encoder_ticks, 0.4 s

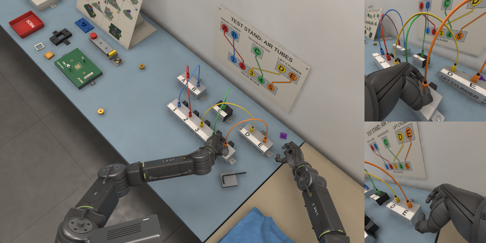R joints 70 41 -91 67 -69 14 -149, 686 -171 85, 15 75 -64, 98 -19 0, 17, tips 14 19 90, 14 59 91, 5 37 62, -8 34 55, -18 33 50. L joints 46 19 -64 84 2 -61 121, 640 16 53, 44 -54 -72, -78 -63 1, 2, tips 15 -29 90, 15 -49 91, 5 -38 54, -8 -36 47, -18 -35 43. Torso joints 716. Base. Camera 34 -106 1235, 46 23 -86, 44 -90 -1
2842,2519,1015,2807,1259,2202,348,17,14,19,90,14,59,91,5,37,62,-8,34,55,-18,33,50,2572,2261,1320,3009,2067,1354,3426,2,15,-29,90,15,-49,91,5,-38,54,-8,-36,47,-18,-35,43,716,0,0,2048

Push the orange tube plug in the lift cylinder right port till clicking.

2840,2517,1018,2803,1261,2205,344,17,15,18,90,14,59,91,5,37,62,-8,34,55,-18,33,50,2567,2255,1318,2998,2060,1361,3429,0,17,-50,76,20,-28,76,5,-38,52,-9,-36,47,-18,-36,43,716,0,0,2048
